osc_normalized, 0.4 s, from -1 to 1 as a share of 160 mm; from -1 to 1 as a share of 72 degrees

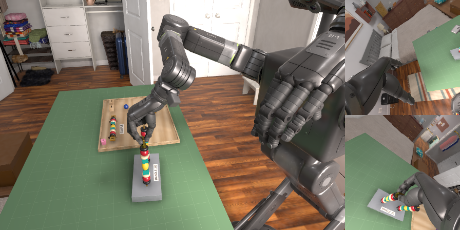R 491 -141 211, 0 0 -100, 93 -38 0, 1, tips 13 38 124, 24 53 126, 7 55 126, -9 41 57, -21 40 52. L 363 218 439, 0 0 -100, -100 0 0, 96, tips 15 12 123, 21 -106 124, 4 -106 125, -13 -107 122, -28 -104 102. Base. Camera 665 437 643, -37 -78 -51, -91 43 0

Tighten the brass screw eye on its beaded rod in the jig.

[0.000, 0.000, 0.000, 0.000, 0.000, 0.000, 0.92, -0.015, -0.072, 0.019, 0.008, 0.035, 0.010, 0.008, 0.044, 0.019, 0.003, -0.004, -0.001, -0.004, -0.001, 0.003, 0.001, 0.002, -0.001, 0.000, 0.000, 0.000, -1.00, 0.000, 0.000, 0.000, 0.000, 0.000, 0.000, 0.000, 0.000, 0.000, 0.000, 0.000, 0.000, 0.000, 0.000, 0.000, 0.000, 0.000, 0.000]
